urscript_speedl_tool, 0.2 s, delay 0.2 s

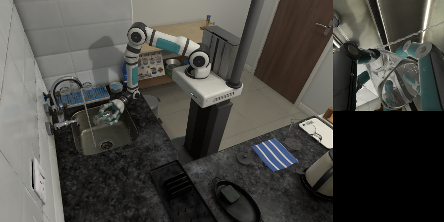R -340 942 998, -64 24 -73, 77 30 -57, 58, tips 0 -36 145, 35 -15 145, 20 33 145, -21 30 145, -40 -13 145. Base. Camera 1804, 3 66 75, 100 -5 0

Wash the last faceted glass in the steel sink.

speedl(in_tool([-0.049, 0.025, -0.214, -0.22, 0.41, 0.09]), a=5)
rq_move(186)
set_thumb([0.000, 0.000, 0.000])
set_index([0.000, 0.000, 0.000])
set_middle([0.000, 0.000, 0.000])
set_ring([0.000, 0.000, 0.000])
set_little([0.000, 0.000, 0.000])
set_base([0.000, 0.000, 0.00])
